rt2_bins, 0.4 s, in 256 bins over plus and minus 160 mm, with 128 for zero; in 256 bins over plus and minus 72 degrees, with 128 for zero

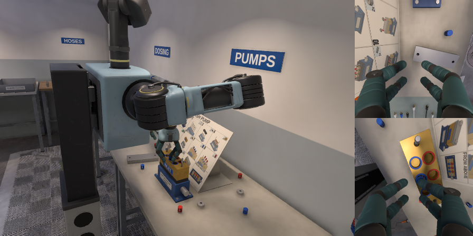R 236 -15 962, 2 1 -100, 94 -34 1, 18, tips 19 -19 131, 19 15 128, -19 19 131, -19 -19 131. L 310 255 935, 0 0 -100, -100 1 0, 27, tips 19 22 131, 19 -22 131, -19 -22 131, -19 21 131. Base. Camera -144 -723 1410, 48 82 -32, 87 -49 5

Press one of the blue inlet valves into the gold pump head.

0 128 128 134 128 128 128 196 128 128 128 128 132 130 128 128 128 128 128 128 128 128 128 128 128 128 192 128 128 128 128 128 128 128 128 128 128 128 128 128 128 128
